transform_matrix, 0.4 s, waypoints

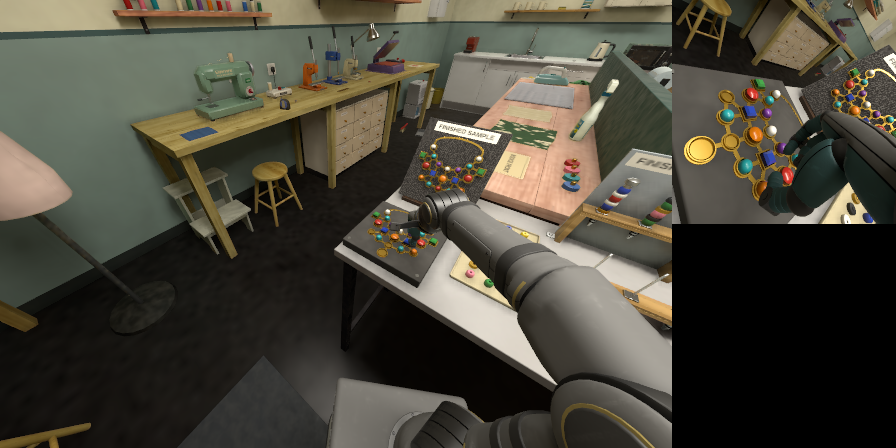R 480 32 91, 1 0 -100, 100 -2 1, 13, tips 14 21 90, 14 58 91, 6 36 61. Base. Head 8 42. Camera 38 170 527, 73 10 -68, 14 -99 0
matrix: 0.025 1.000 0.008 0.480 1.000 -0.025 0.000 0.032 0.000 0.008 -1.000 0.091; gripper: 0.013; thumb: 0.014 0.021 0.090; index: 0.014 0.058 0.091; middle: 0.006 0.036 0.061
base: 0.000 0.000 0.000
head: 0.140 0.731

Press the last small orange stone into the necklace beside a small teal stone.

matrix: 0.045 0.999 0.002 0.436 0.999 -0.045 -0.004 0.008 -0.003 0.002 -1.000 0.117; middle: 0.006 0.036 0.062
